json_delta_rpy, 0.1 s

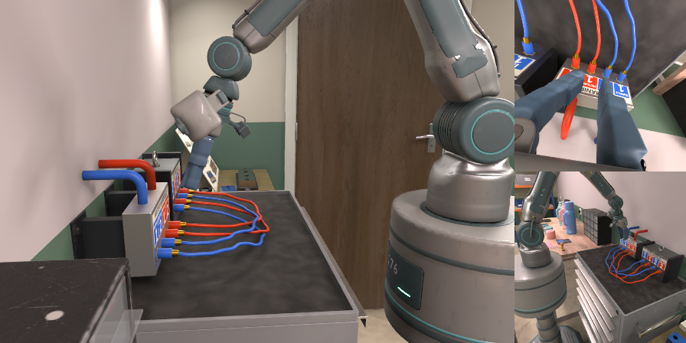R 592 -58 1128, 34 4 -94, 1 100 5, 27. Camera 567 707 1336, -14 -96 -24, -99 14 0

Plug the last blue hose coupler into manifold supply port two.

{"arm": {"position": {"x": -3.8, "y": -8.5, "z": 17.0}, "rotation": {"roll": -0.9, "pitch": -0.7, "yaw": -1.2}}}
